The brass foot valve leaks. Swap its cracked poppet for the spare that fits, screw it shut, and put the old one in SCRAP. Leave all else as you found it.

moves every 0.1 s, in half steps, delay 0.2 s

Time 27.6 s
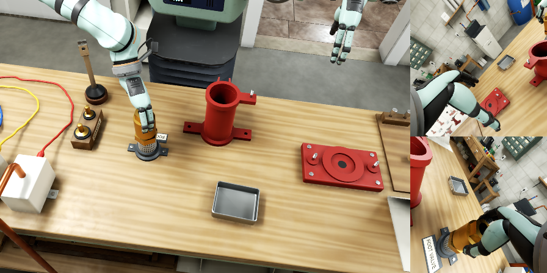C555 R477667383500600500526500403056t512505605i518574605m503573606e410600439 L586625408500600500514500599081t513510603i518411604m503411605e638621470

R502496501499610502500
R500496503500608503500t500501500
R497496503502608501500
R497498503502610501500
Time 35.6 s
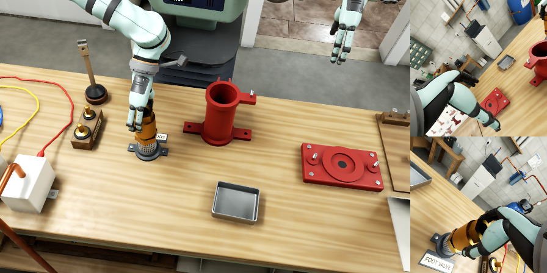C555 R477667383501600500450501414057t512504605i518574605m503574606e428595433 L586625408500600500514500599081t513510603i518411604m503411605e638621470

R499496504499608502500
R499496504499608502500
R500498503502606501500e565542483
R500498503502606501500
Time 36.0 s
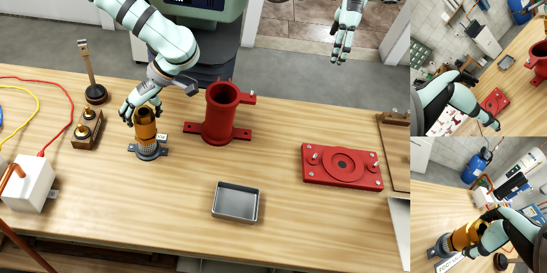C555 R477667383500600500401500489057t513504605i517574605m503574606e446598429 L586625408500600500514500599081t513510603i518411604m503411605e638621470

R497498503500602500500t500503500i500497500m500497500
R497496503500582500500t500508500i500495500m500495500
R497496503500556500500t500505500i500495500m500495500
R499498504499514502500t500504500i500495500m500495500
